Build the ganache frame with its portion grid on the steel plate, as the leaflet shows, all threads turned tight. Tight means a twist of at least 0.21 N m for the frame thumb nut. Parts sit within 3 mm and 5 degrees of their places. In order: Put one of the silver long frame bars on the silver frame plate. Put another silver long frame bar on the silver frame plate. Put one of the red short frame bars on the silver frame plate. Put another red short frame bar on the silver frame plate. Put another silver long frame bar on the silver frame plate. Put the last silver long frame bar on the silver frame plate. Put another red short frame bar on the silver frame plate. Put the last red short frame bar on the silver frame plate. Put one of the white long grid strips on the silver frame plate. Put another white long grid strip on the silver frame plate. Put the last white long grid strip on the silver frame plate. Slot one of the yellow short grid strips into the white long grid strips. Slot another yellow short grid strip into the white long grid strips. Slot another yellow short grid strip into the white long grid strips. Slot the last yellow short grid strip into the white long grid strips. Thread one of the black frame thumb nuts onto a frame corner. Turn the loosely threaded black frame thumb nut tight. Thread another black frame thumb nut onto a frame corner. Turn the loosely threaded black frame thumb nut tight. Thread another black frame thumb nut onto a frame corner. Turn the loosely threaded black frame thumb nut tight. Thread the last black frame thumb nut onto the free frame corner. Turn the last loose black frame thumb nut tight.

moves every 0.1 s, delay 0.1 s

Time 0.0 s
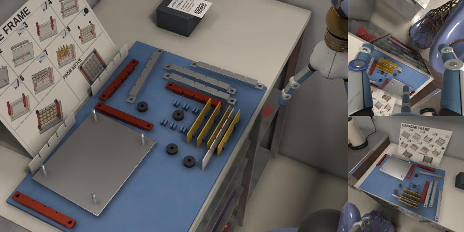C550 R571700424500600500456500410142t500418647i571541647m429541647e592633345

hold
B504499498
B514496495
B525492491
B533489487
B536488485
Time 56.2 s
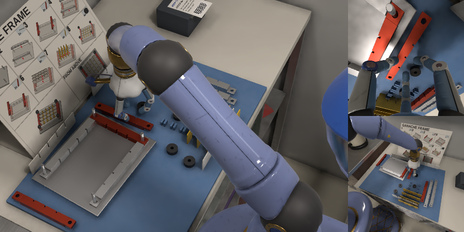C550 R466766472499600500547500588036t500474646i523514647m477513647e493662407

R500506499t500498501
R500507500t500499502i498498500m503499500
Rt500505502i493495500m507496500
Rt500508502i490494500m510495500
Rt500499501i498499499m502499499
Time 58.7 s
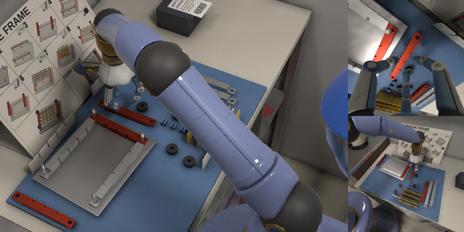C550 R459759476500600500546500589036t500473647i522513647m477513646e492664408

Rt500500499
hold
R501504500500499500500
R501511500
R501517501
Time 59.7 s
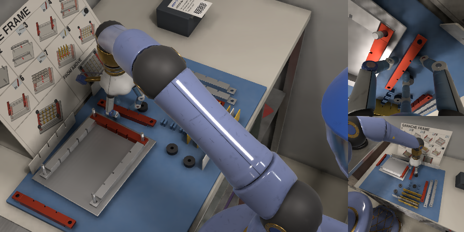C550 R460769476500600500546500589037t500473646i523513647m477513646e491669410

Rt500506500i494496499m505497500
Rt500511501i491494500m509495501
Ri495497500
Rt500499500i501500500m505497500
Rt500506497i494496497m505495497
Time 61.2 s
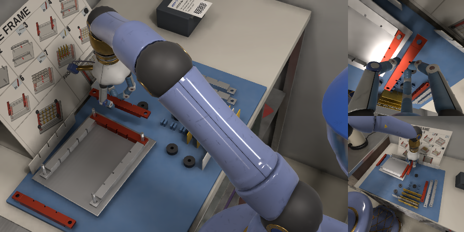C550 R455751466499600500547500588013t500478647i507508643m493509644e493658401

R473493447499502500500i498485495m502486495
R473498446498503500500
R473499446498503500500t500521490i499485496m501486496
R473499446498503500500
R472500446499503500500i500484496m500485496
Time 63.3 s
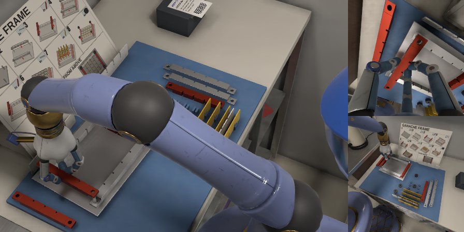C550 R430758418501600493553506585012t500478647i506509643m494509643e485656378

Ri491489492m510489492
hold
hold
R500500500
R500502500
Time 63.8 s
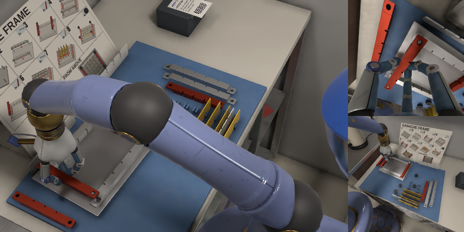C550 R430759418500600493553506585012t500478647i506509643m494509643e485657378

R500503500
R500504500
R501503500
R501502499
R501501499
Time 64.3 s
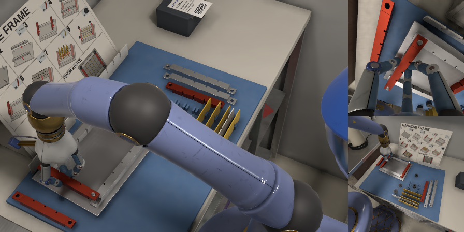C550 R430761418500600493553506585012t500478647i506509643m494509643e484657378

R501501500
R500501501
R499501501
R498501501
R499501499
R500500498
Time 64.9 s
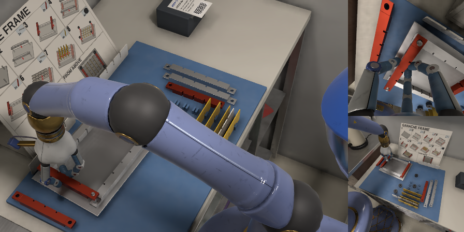C550 R430761418501600492553506585012t500478647i506509643m494509643e484658378

R501502499
R501504500
R500505501
R500504500
R500504500
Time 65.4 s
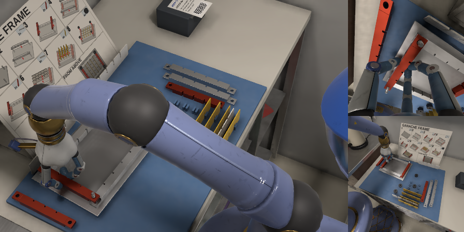C550 R430763418500600493553506585012t500478647i506509643m494509643e483659378

R501504500
R502503500
hold
R501500500
R500501501
R499501501
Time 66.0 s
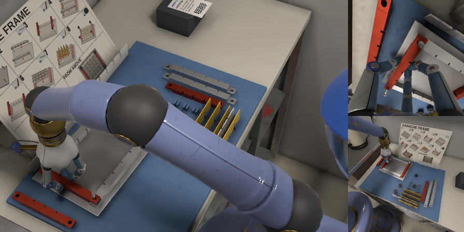C550 R430765418500600493553506585012t500478647i506509643m494509643e483659379

R498500500
R499500499
R500500498
R501501499
R500502499
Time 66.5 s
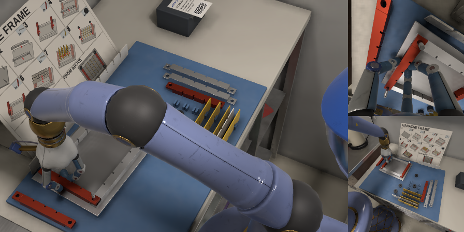C550 R430765418500600493553506585012t500479647i506509643m494509643e482660379

R500503499
R500503500
hold
hold
R500499499t500517492i491491493m509491493
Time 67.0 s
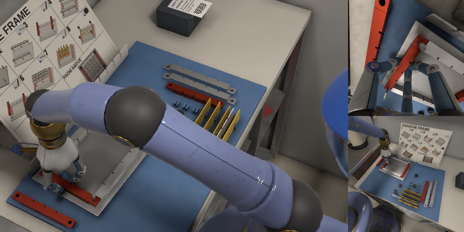C550 R430767418500600493553506585012t500479647i506509643m494509643e482660379

Rt500508497i496495497m504495497
R500498500t500499500i500499500m499500500
Ri501500500m499500500
Rt500498500i501500500m499500500
R500498500t500498500i502501500m498500500
R500489500t500496500i503501500m497501500
R501479501t500499500i507501501m493502501
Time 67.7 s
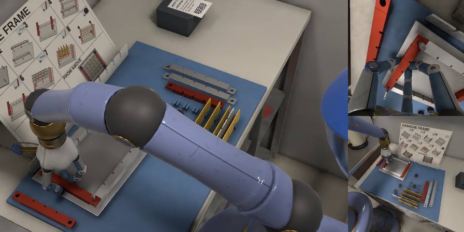C550 R430766418501600492553506585018t500475647i508511643m492511644e483659379

R506470506t500496500i511503502m488503502
R512467513500499500500t500499499i511502502m489502502
R524476526501499500500i509502502m492501502
R535490538m495501501
R541497545
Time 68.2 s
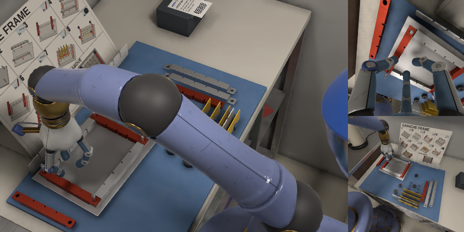C550 R435753423500600493552506585034t500472647i520513645m480513646e489653380

R542499546501499500500
R543500546m499500500
R543499545i501500500
R542499545501499499500
R542500545502499500500
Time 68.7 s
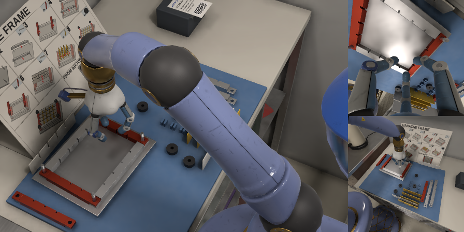C550 R458752447500600494551505586037t500473646i522514646m477514646e496650391

R541500545502499500500
R542499545
R541500545501499500500
R542500545502499500500
R542499545
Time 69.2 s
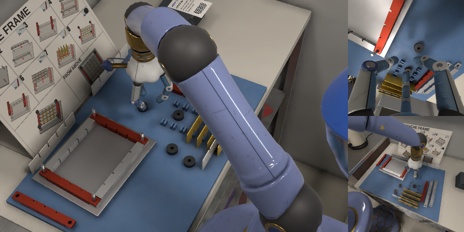C550 R483752474500600497549503587038t500473646i523514646m477514646e505653408

R542500545
R541500545502500500500
R541501545
R538504542502499500500
R533508536
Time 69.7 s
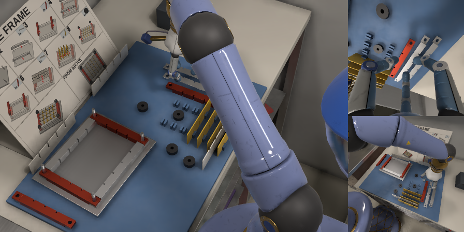C550 R505752498500600499549501587038t500473646i523514646m477514646e514662425

R522513523
R511516511
R503511503
hold
hold
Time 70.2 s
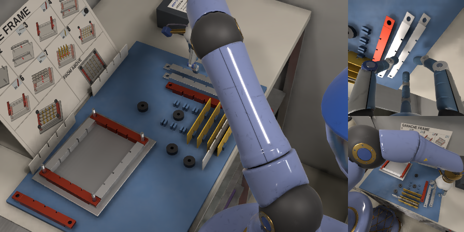C550 R513758506500600500548500588038t500473646i523514646m477514646e517667430

hold
R500508501501500501500
R501515502
R501518501
R501516500e496508503
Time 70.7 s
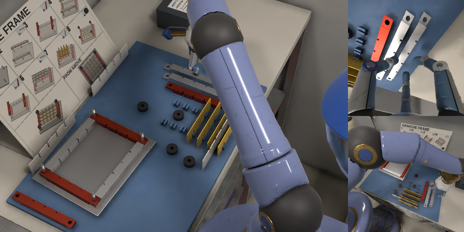C550 R514762507499600501548500588038t500473646i523514646m477514646e517669431

R500512499
R500507500
R501503502
R502501503
R502500503
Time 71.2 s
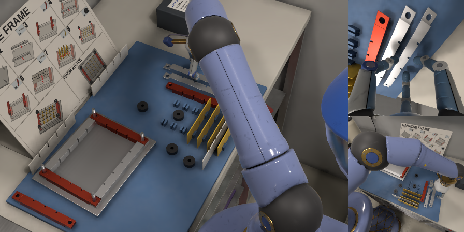C550 R514767507499600501548500588038t500473646i523514646m477514646e516671432

R502500503t500501500
R502500504t500502500
R501500504
R501501502t500503500
R500502499
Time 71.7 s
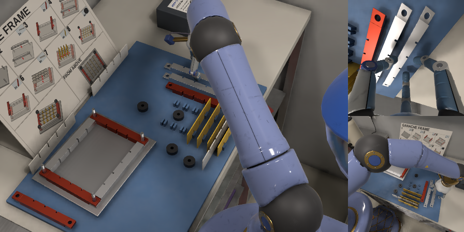C550 R514767509499600501548500588039t500471647i523514646m477514646e517673433

R499504498t500504499
R499505499
R500505500
R500504500t500502499i499499500m502499500
Rt500501500i494496500m507496500
